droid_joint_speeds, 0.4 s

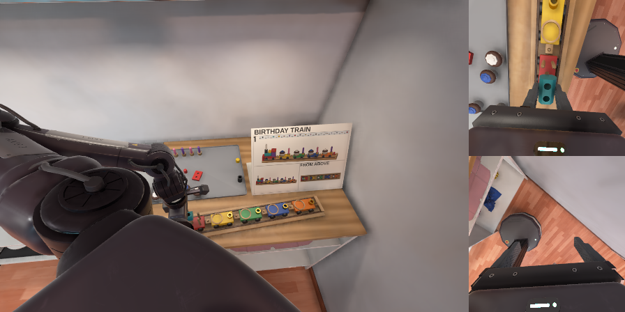R joints 26 121 -29 144 -68 17 133, 264 -361 272, 0 0 -100, 0 -100 0, 110. L joints 73 110 -113 138 -58 -24 72, 188 362 104, 0 0 -100, -61 -79 0, 31. Torso joints 771. Base. Head 42 48. Camera 110 53 721, 49 45 -74, 67 -74 0

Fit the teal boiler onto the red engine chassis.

[0.00, 0.00, 0.00, 0.00, 0.00, 0.00, 0.00, 0.00, -0.04, -0.05, -0.07, -0.05, 0.12, -0.06, -0.07, 1.00, 0.000, 0.000, 0.000, 0.000, 0.00, 0.00]
